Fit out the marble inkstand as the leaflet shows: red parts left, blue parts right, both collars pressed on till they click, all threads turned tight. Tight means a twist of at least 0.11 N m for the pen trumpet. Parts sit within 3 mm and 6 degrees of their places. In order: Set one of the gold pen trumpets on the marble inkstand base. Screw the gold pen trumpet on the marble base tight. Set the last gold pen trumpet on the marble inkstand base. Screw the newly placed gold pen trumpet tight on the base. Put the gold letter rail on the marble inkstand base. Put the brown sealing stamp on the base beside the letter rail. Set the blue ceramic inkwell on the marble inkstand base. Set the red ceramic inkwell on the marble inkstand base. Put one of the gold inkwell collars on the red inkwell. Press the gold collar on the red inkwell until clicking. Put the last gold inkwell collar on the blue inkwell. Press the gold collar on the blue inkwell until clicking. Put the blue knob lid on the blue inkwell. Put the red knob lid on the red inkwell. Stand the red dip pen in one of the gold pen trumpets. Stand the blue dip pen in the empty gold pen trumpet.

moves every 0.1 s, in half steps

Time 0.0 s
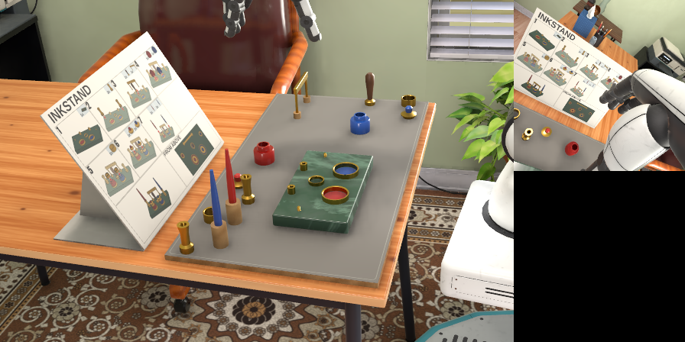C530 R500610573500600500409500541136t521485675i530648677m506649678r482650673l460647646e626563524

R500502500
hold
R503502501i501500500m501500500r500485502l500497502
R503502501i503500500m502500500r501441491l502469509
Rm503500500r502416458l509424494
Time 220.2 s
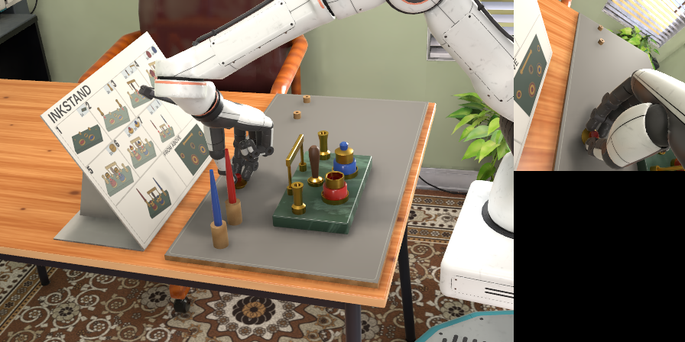C530 R477681568500600500562500578008t522550677i534579678m509579678r486557594l470556584e557581534

Rt500504499i499499500m499498499r500500499
Rt501507498i499498499m499498498r500500496l501500496
R503500501
R503490501t501507498i500496499m500497499r500500496l501501496
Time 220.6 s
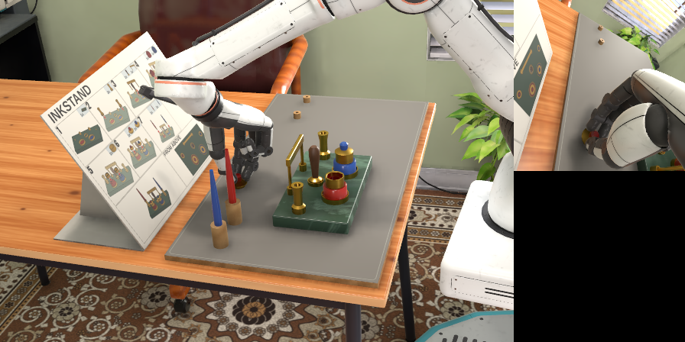C530 R477681568500600500562500578007t522551676i534579678m509578678r486557590l470556581e556581534

R503474501t500505499r500500496l501501497
R507446496t500504499r500500496l500501497
R516422491i499497499r500501497l500501497
R530412483t500505499m500498499
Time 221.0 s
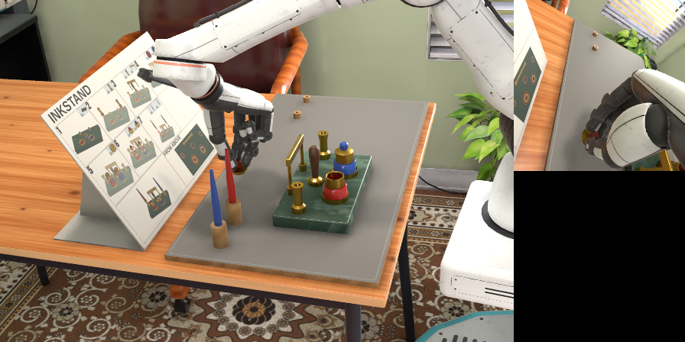C530 R478670567500600500562501578006t521550677i534578678m509578678r486557586l470557577e561578533

R544418473t500506498r499502498
R560432464t500507498i499497499r499502498l500500499
R572446457m500497499r499501498l500500498
R581462453r500501497
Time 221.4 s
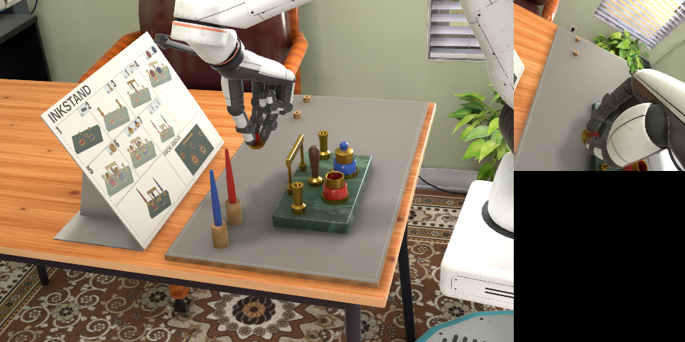C530 R490654560499600500562501578006t521551676i534578678m509578678r486559584l469558576e576570531

R585474448r500501498
R587488447l501501499
R590496448
R590510448
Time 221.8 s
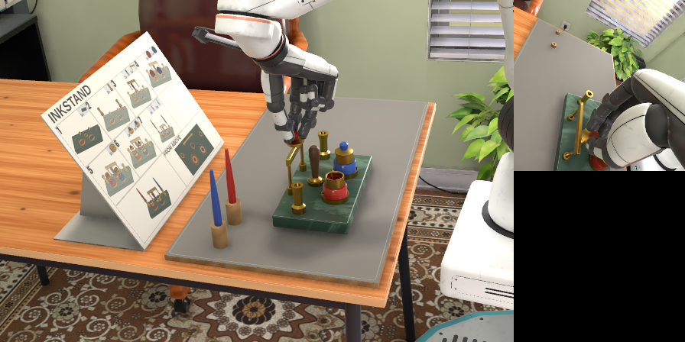C530 R509650548498600500562501578006t521551676i534578678m509578678r486560582l469559574e594564529

R584522449
R562538463
R540548478
R521544488
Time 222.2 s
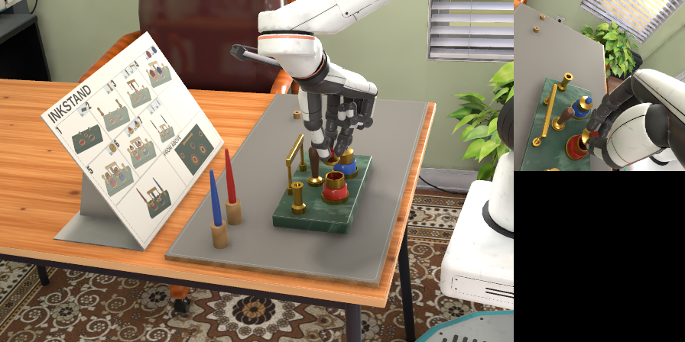C530 R523657540499600500562501578006t521551676i534578678m509578678r486560582l470559574e603562529

R507530496
R503516501
hold
hold
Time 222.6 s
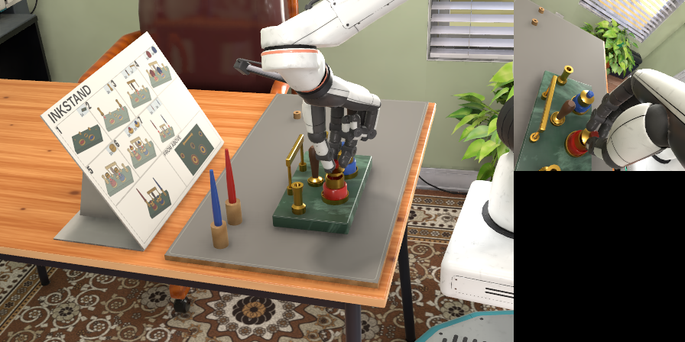C530 R524661539500600500562500578006t521551676i534578678m509578678r486560582l470559574e602563529

R501500502
hold
hold
R501506502502500499500
R501510502506498499500
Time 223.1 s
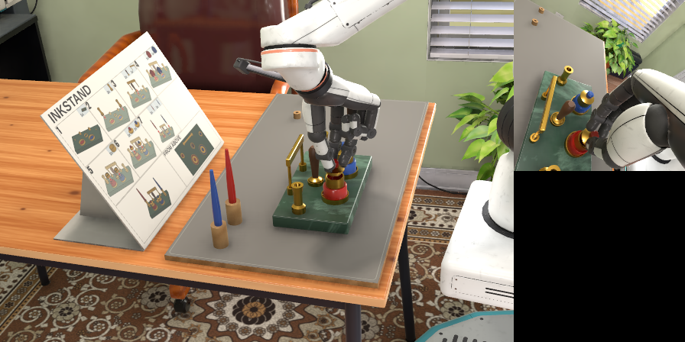C530 R524661540500600500562500578006t521551676i534578678m509578678r486560582l470559574e602563529

R500512500
R502514499
R503514501
R501512502
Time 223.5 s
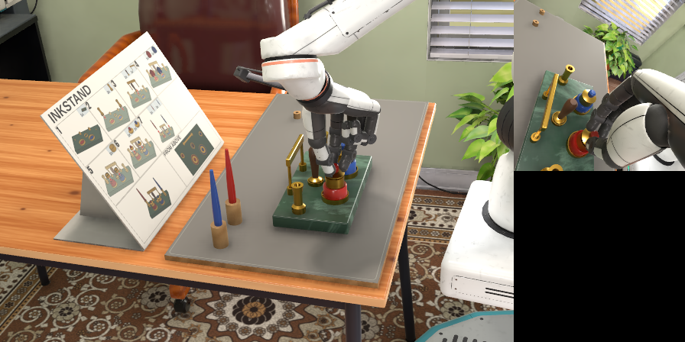C530 R524664540500600502562498579006t521551676i534578678m509578678r486560582l470559574e600563528

R501508502
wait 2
Rt500503499i500498499m500499499
Rt500501500i500499500m500499500
Rt500499500i500501500m500501500
Rt500498500i500502500m500502500
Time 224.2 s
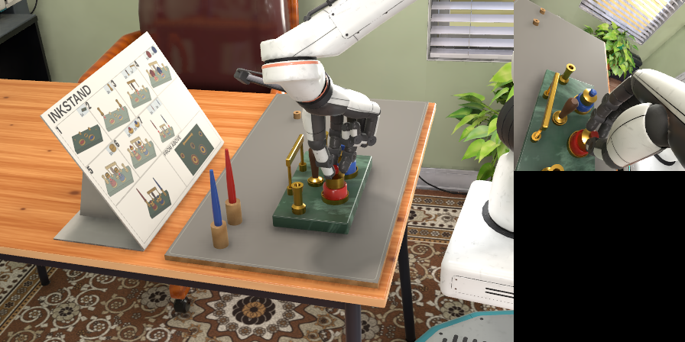C530 R524665540500600502562498579008t521549677i534579678m509579678r486560582l470559574e600563528

Rt500498500i500503500m500503500
Rt500497500i500503500m500504500
Rt500492500i500510500m500510500r500499503l500498503
Rt500494500m500509500l501497504
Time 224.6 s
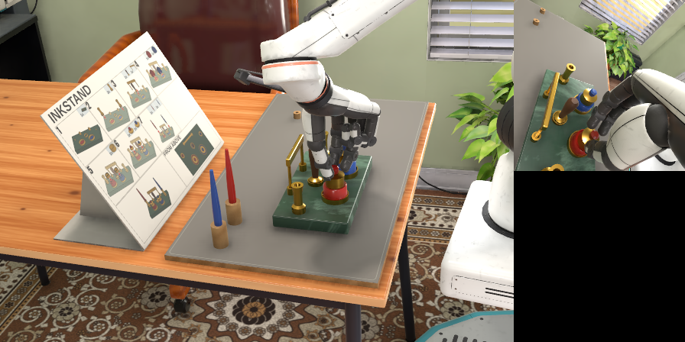C530 R524665540500600502562498579021t521544677i534586678m509586678r486559584l469558576e600563528

Rt500497500r500498509l500499503
Rl500499502
Rr500499506l500500502
Rr500500503l500500502
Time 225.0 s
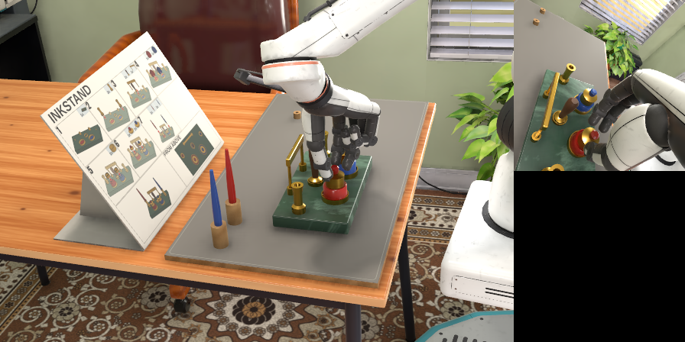C530 R524665540500600502562498579026t521543677i534590678m509590678r486557592l469556579e600563528

R500492500r500500502l501500502
R500472500r500500502l501500502
R494446501l500500502
R482420501l500500503
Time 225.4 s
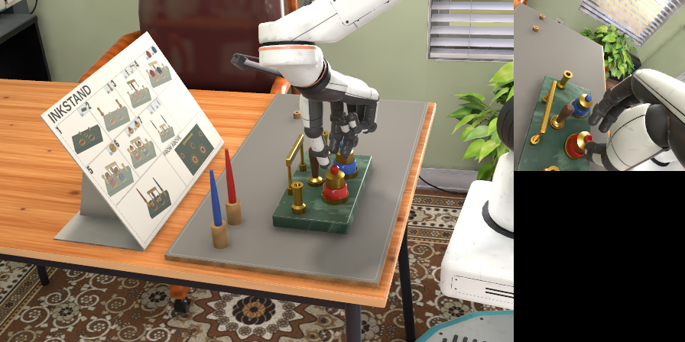C530 R522656540500600502562498579026t521543677i534590678m509590678r486557594l469556582e602563528

R462408498
R441418496
R419438495499502498500l501499501
R403454494497502499500
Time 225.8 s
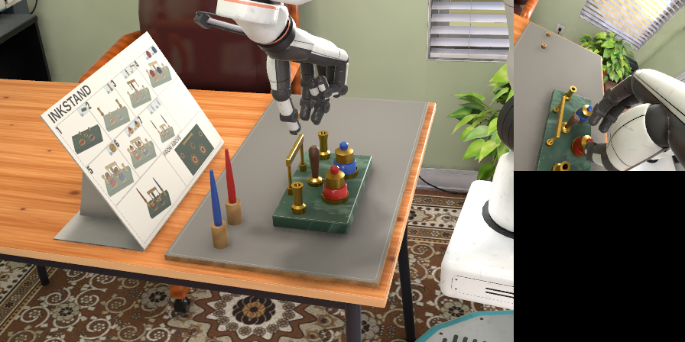C530 R508638538501600501562498578026t521543677i534590678m509590678r486557594l470556584e594564527

R397474496
R394488495499500503500
R396502494
R401514495497500504500
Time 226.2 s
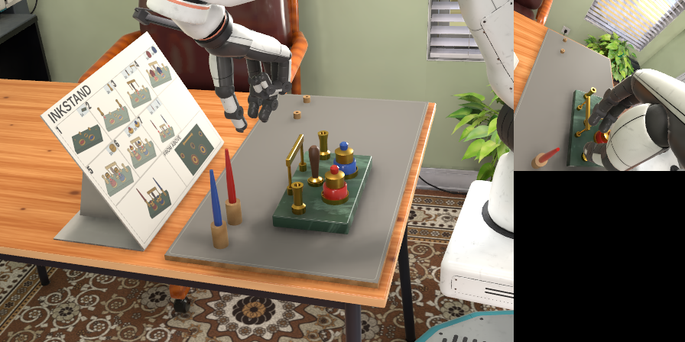C530 R485636536502600501563499578026t521543677i534590678m509590678r486557594l470555584e572572524

R423522497
R456526499
R482520501
R494510501
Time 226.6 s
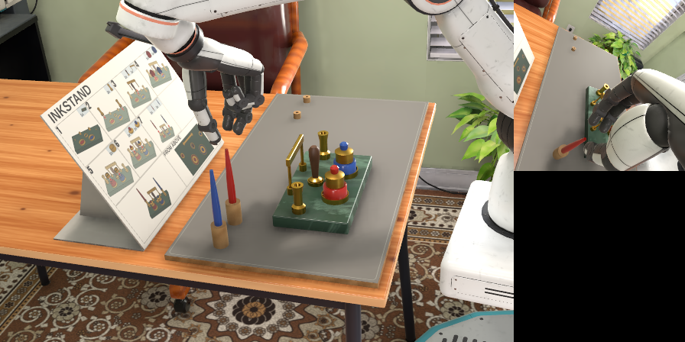C530 R476640535501600500563500578026t521543677i534590678m509590678r486557594l470555584e561578523

hold
hold
hold
R503516501
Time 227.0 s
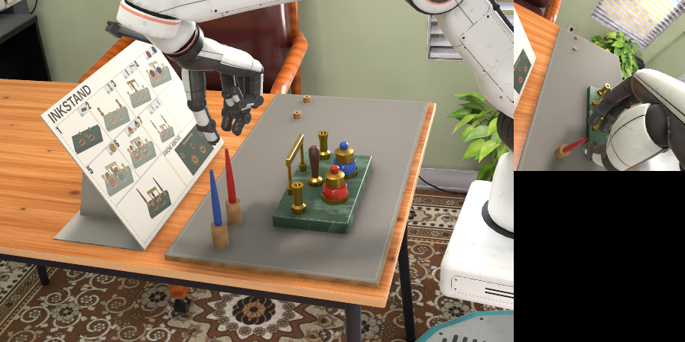C530 R476640535500600500563500578026t521543677i534590678m509590678r486557594l470555584e561578523

R503536501
R504566503
R504586503
R503592501
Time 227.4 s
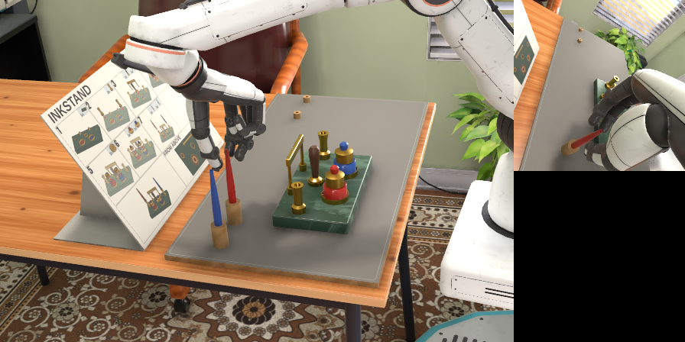C530 R476656535500600500563500578026t521543677i534590678m509590678r486557594l470555584e560579523

R504586500
R504568500
R503548501
R503530501
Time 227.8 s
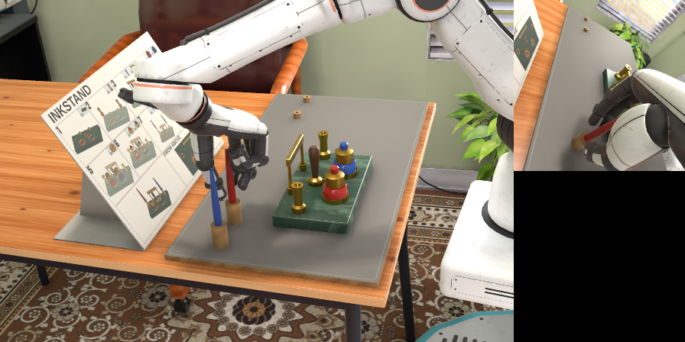C530 R476669535500600500563500578026t521543677i534590678m509590678r486557594l470555584e558581522

R504518503
R503508501
hold
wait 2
Rt500505500i500494500m500495500
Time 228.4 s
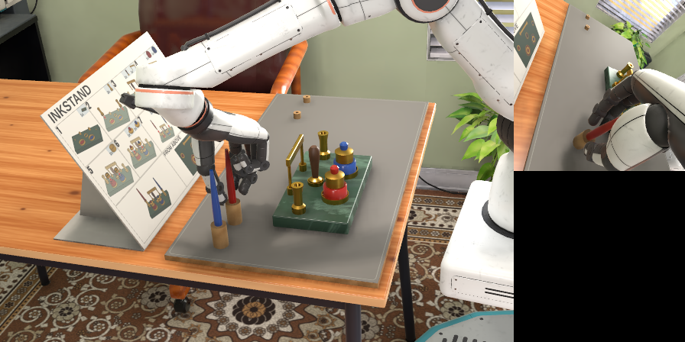C530 R476671535500600500563500578026t521543677i534590678m509590678r486557594l470555584e557581522

hold
Rt500505500i500493500m500495500
Rt500505500i500493500m500495500
Rt500505500i500493500m500495500
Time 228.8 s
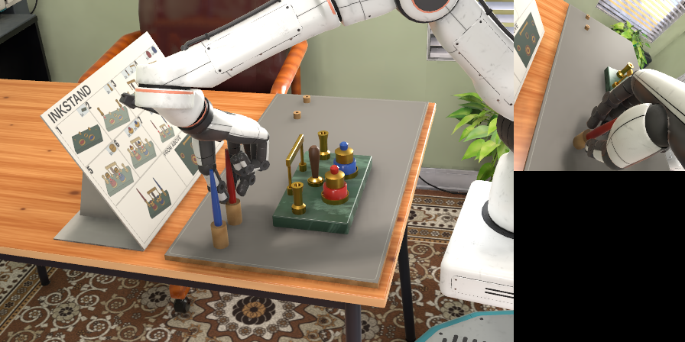C530 R476671535500600500563500578013t521549677i534583679m509584678r486557594l470555584e557581522

Rt500505500i499493500m500494500
Rt500505500i499493500m500494500
Rt500501499i499498499m500499499
Rt500505498i499497498m500499498r500500498l500500499
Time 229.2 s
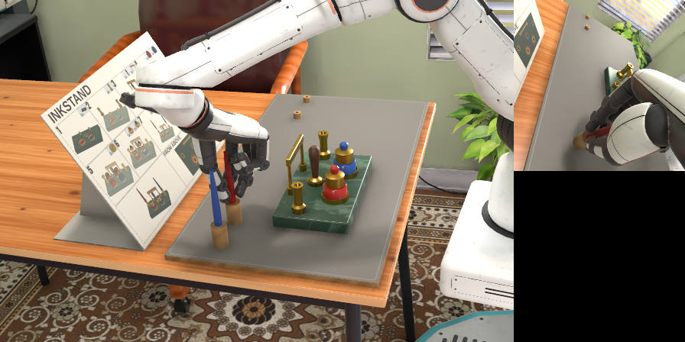C530 R476671535500600500563500578005t521551677i534576679m509579679r486557594l470555584e557581522

Rt501507497i499497498m500498498r500500496l501500496
R503494501r500500496
R503482501r500500496l501501496
R503460501r500500496l501501496
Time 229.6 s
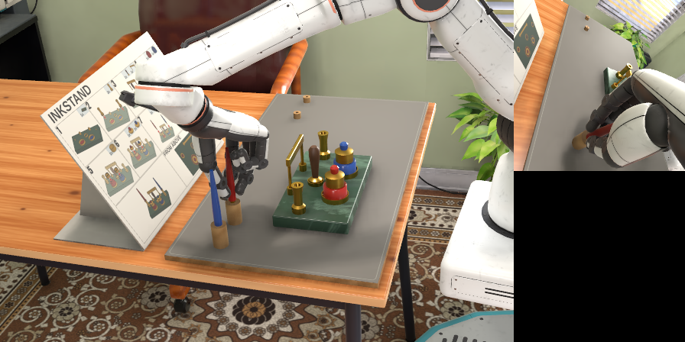C530 R476669535500600500563500578004t521553676i534577678m509580678r486557590l470556580e558581522

R503434501r500500496
R512418500t500505499r500501496l500501497
R528412496r500501496l500501497
R551426492
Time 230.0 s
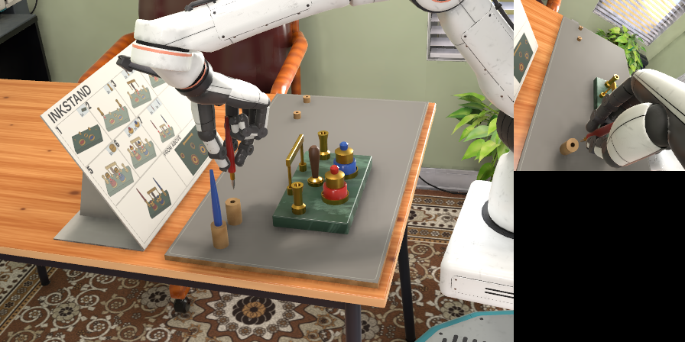C530 R478652535500600499563501578004t521553676i534577678m509580678r486557585l470557576e563577523

R575446486r499501497l500501498
R591470483
R598486482r499502499
R590504484
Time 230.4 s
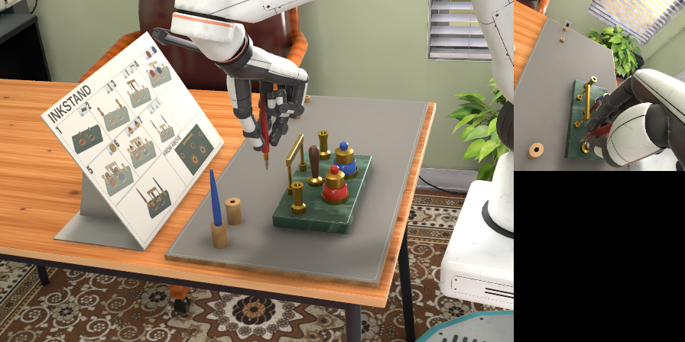C530 R496644532498600499563502578004t521553676i534577678m509580678r486558582l469558574e580568524

R569520489
R544530494
R521528497
R507520501
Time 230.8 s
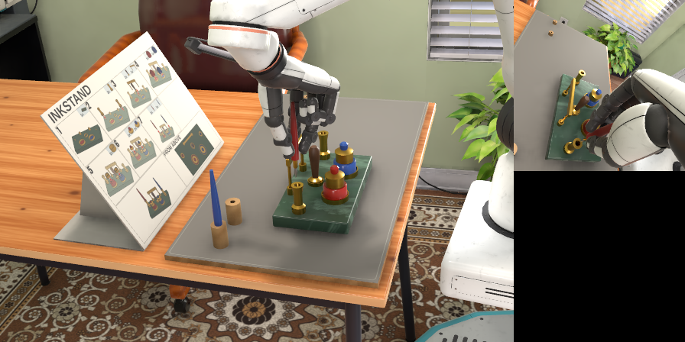C530 R506648530499600500563501578004t521553676i534577678m509580678r486559582l469558574e588565525

hold
hold
hold
R502506503496498500500
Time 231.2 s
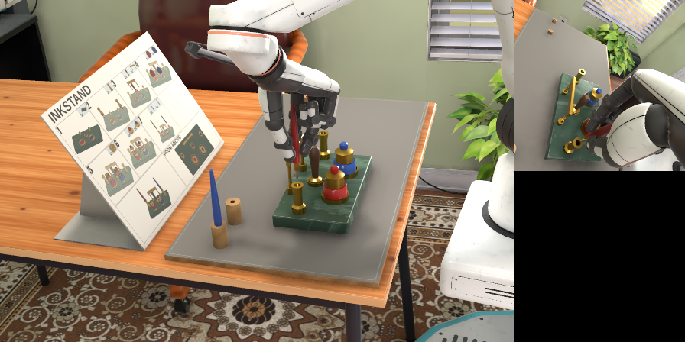C530 R506649530500600500563500578004t521553676i534577678m509580678r486559582l469558574e588566525

R501510506494498501500
R501512506
R501512502498500501500
R503520501
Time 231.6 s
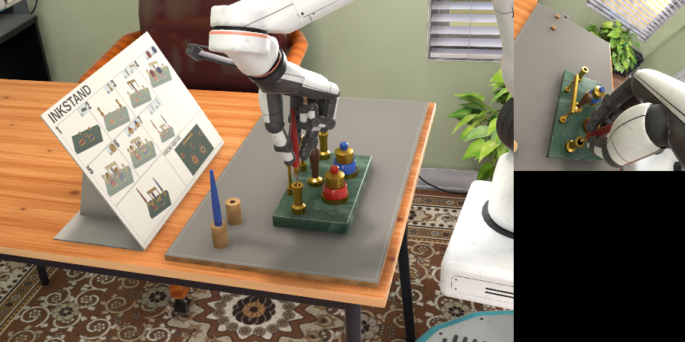C530 R506651530500600497562503578004t521553676i534577678m509580678r486559582l469558574e588565525

R503528501
R503532501
R501530502
R501528502
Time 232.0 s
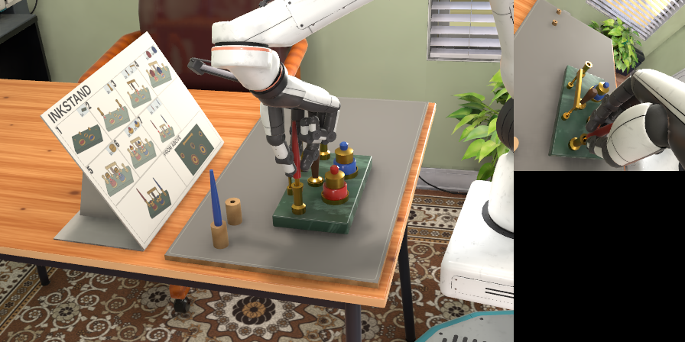C530 R506658530500600497562503578004t521553676i534577678m509580678r486559582l469558574e586566525

R503526501
R503518501
hold
hold
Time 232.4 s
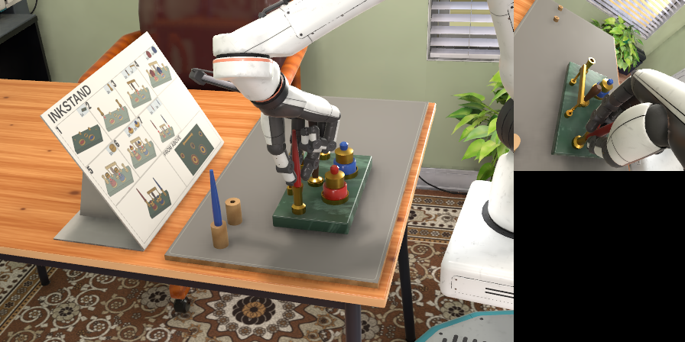C530 R506661530499600497562503578004t521553676i534577678m509580678r486559582l469558574e585566525

Rt500504499i500497499r500501499
Rt500501500i500499500m500499500
Rt500499500i500501500m500501500r500499500
Rt500499500i499502500m500502500r500499500
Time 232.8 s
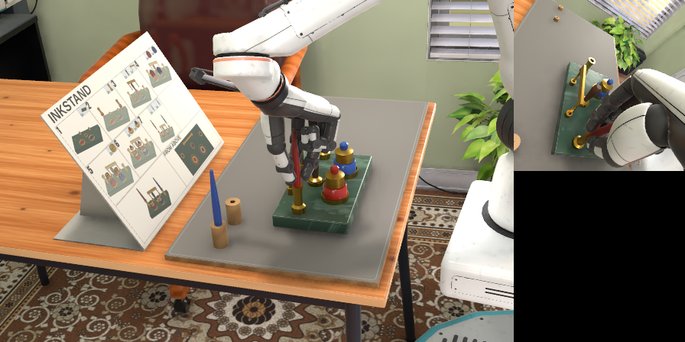C530 R506661530499600496562503578005t521552677i534577679m509580678r486560582l469558574e586566525

Rt500498500i500502500m500502500
Rt500497500i500503500m500503500
Rt500494500i500508500m500506500r500500502l500499502
Rt500492500i500511500m500508500r500500505
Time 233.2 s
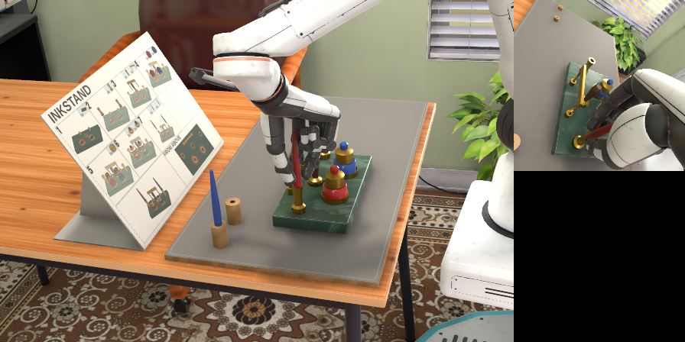C530 R506661530499600496562503578013t521548677i534581678m509584678r486559582l469558574e586566525

Rt500494500r500499506l501498507
Rr500499503
Rr500500503l500500505
Rr500500503l500500503
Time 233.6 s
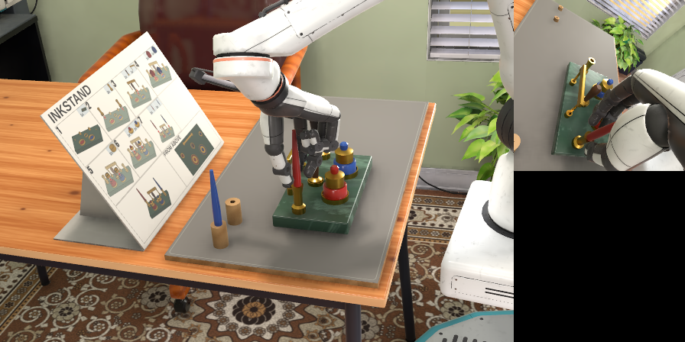C530 R506661530499600496562503578026t521543676i534590679m509590678r486558588l470556581e586566525

R503498501
R503484501r500500503l501500502
R501464502r500500503l501500502
R501436502
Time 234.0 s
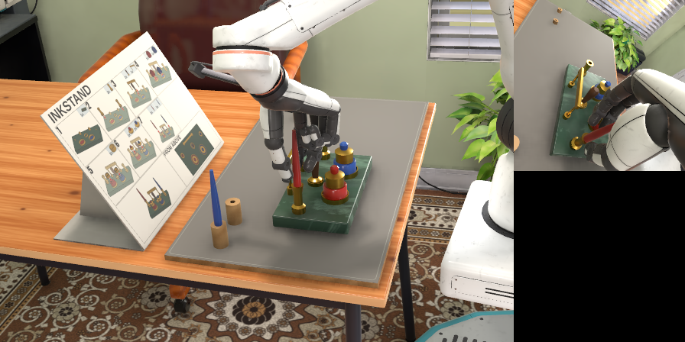C530 R506657530499600496562503578026t521543677i534590679m509590678r486558592l470556584e587566525

R500414500r500499502
R491406496500498500500
R477410492500494500500
R456424486502490499500
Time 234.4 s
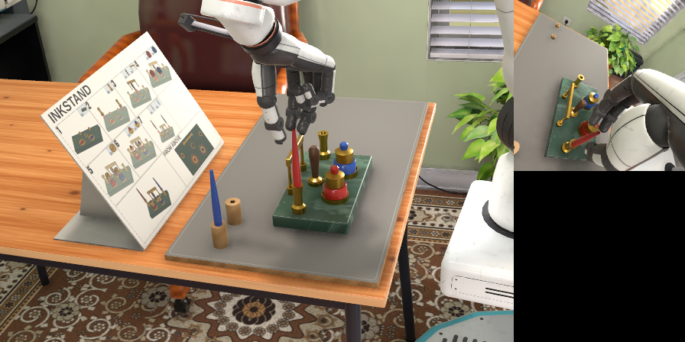C530 R503637529499600496560504580027t521542677i534590679m509590678r486557594l470556585e588565525

R435440479502488499500
R420466471502484499500
R412484469502482499500
R411504467503482501500
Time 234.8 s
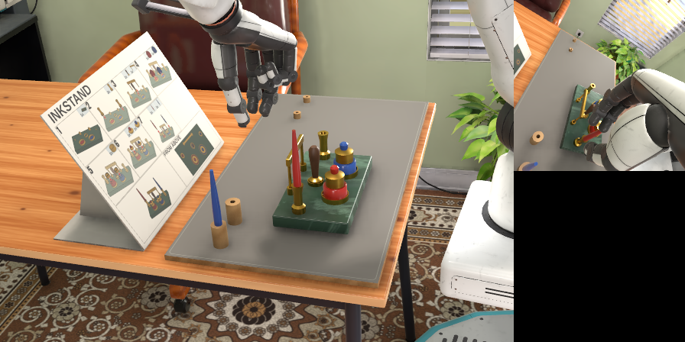C530 R487627523501600498551501586027t521542677i534590679m509590678r486557594l470556585e573571520

R414522468504480503500
R434546475502484503500
R455562484499490503500
R477554492
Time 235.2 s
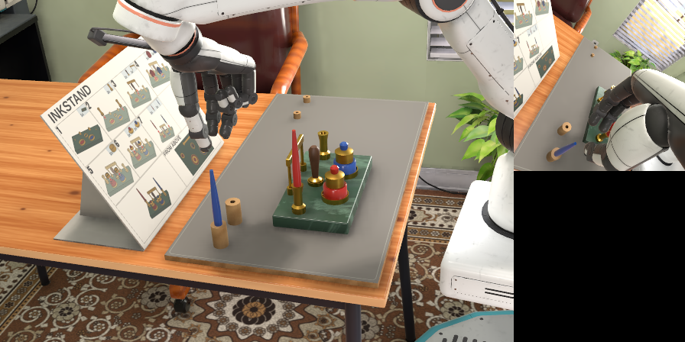C530 R472635518502600500541499591027t521542677i534590679m509590678r486557594l470556585e561580515

R492538498
R500520500500498504500
hold
hold
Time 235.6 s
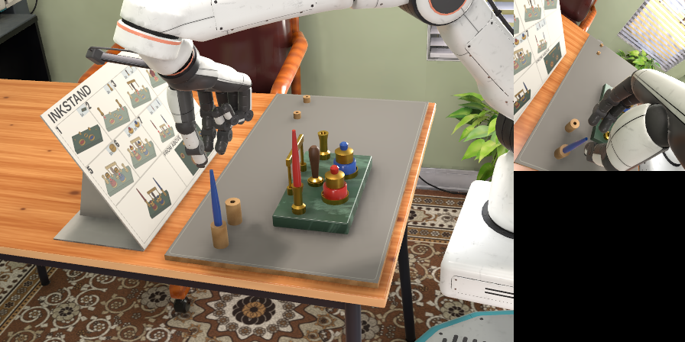C530 R470640517500600500540500592027t521542677i534590679m509590678r486557594l470556585e560580515

hold
R503516501
R503536501
R503564501
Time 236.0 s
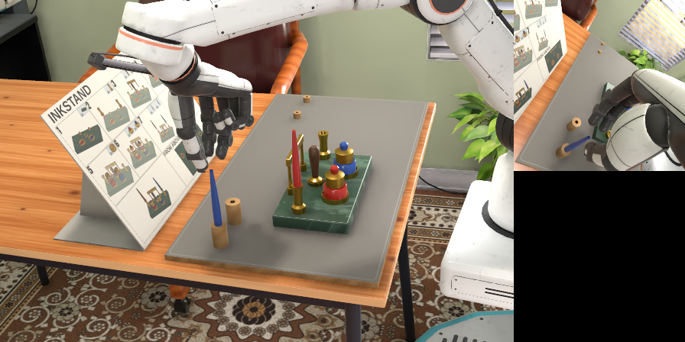C530 R470644517500600500540500592027t521542677i534590679m509590678r486557594l470556585e560580515

R504586500
R504592500
R503584501
R504568503
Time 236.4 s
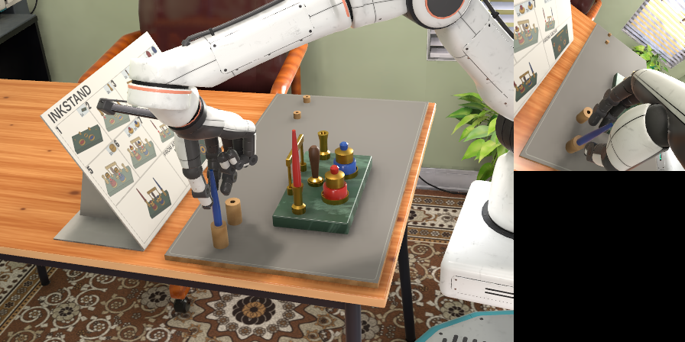C530 R470663517500600500540500592027t521542677i534590679m509590678r486557594l470556585e559581514

R504550503
R503528501498500501500
R503518501
R503510501
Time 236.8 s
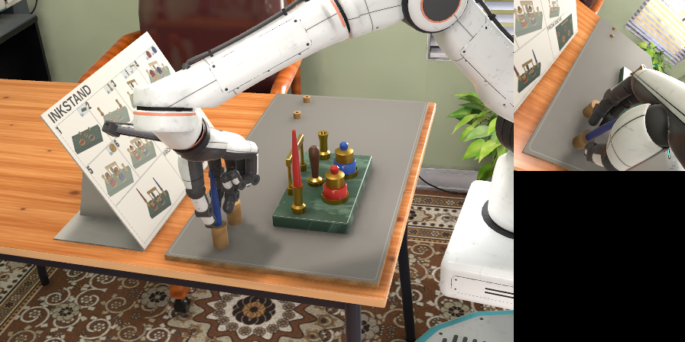C530 R470670517500600499540500591027t521542677i534590679m509590678r486557594l470556585e557582514

hold
hold
Rt500503500i500495500m500497500
Rt500505500i500493500m500495500
Ri500493499m500494500
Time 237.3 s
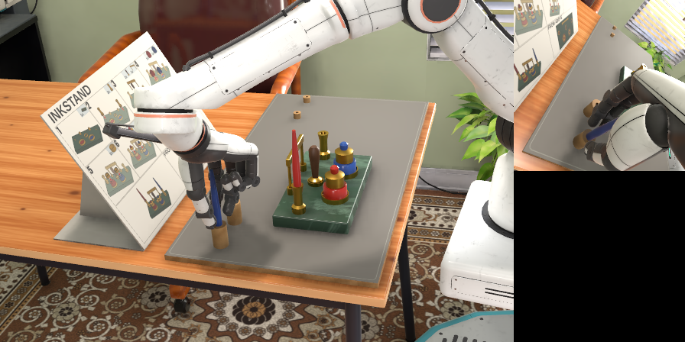C530 R470671517500600499540501591021t521545677i534586679m509588678r486557594l470556585e557582514

Rt500504500i500493499m500494500
Rt500504500i500494500m500494500
Rt500504500m500494500
Rt500504500i500495500m500494500
